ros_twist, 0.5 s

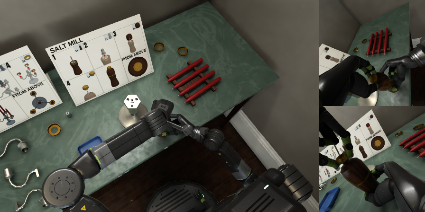R 436 -54 62, 32 88 -34, 94 -34 0, 38, tips 15 21 124, 24 73 126, 6 74 125, -10 43 56, -22 42 51. L 437 -51 174, 0 1 -100, -66 75 1, 17, tips 15 -30 124, 24 -64 125, 5 -61 124, -10 -41 58, -21 -40 52. Base. Camera 170 187 1055, 33 -25 -91, -50 -86 6

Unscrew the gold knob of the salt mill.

right_twist: {linear: {x: 0.000, y: -0.001, z: 0.000}, angular: {x: 0.00, y: 0.00, z: 0.00}}
right_gripper: {position: 0.023}
right_thumb: {thumb_x: 0.000, thumb_y: 0.000, thumb_z: 0.000}
right_index: {index_x: 0.000, index_y: 0.000, index_z: 0.000}
right_middle: {middle_x: 0.000, middle_y: 0.000, middle_z: 0.000}
right_ring: {ring_x: 0.000, ring_y: 0.000, ring_z: 0.000}
right_little: {little_x: 0.000, little_y: 0.000, little_z: 0.000}
left_twist: {linear: {x: 0.000, y: -0.004, z: 0.000}, angular: {x: -0.01, y: -0.03, z: 1.97}}
left_gripper: {position: 0.003}
left_thumb: {thumb_x: 0.000, thumb_y: 0.000, thumb_z: 0.000}
left_index: {index_x: 0.000, index_y: 0.000, index_z: 0.000}
left_middle: {middle_x: 0.000, middle_y: 0.000, middle_z: 0.000}
left_ring: {ring_x: -0.002, ring_y: -0.003, ring_z: -0.004}
left_little: {little_x: -0.001, little_y: -0.003, little_z: -0.003}
cmd_vel: {linear: {x: 0.000, y: 0.000}, angular: {z: 0.000}}
